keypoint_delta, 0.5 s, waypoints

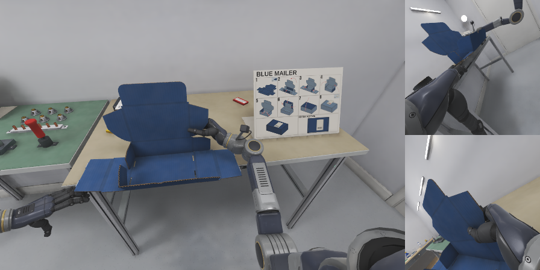R -44 384 510, -99 6 -14, -15 -28 95, 0, tips 17 48 122, 21 61 125, 4 56 125, -12 52 121, -27 57 109. L -441 571 274, 42 87 28, -73 50 -47, 96, tips 15 36 106, 21 -130 107, 4 -130 108, -13 -131 105, -31 -125 83. Base. Camera 1361, 0 62 78, 100 0 0

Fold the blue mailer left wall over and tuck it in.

R499508500500502500500503500t491519489i499484494m501490495r501497499l500500500 L524435506516498494471494541t500500500i500500500m500500500r500500500l500500501 B500500500
